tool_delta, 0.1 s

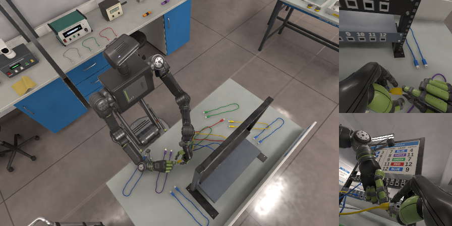R -31 1230 327, 95 29 8, 30 -93 -23, 0, tips 15 35 124, 16 55 126, 6 44 70, -10 41 62, -21 40 56. L -9 1230 342, -63 72 -29, -70 -36 62, 15, tips 15 -26 124, 15 -68 125, 6 -44 74, -10 -40 66, -21 -39 60. Base. Camera 1322, -5 87 49, 100 6 0

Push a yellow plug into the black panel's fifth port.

R500500500500500500500t501504499i501495499m500500500r500500499l500500500 L499497500492492510500t500500500i500500500m500500500r500500500l500500500 B500500500
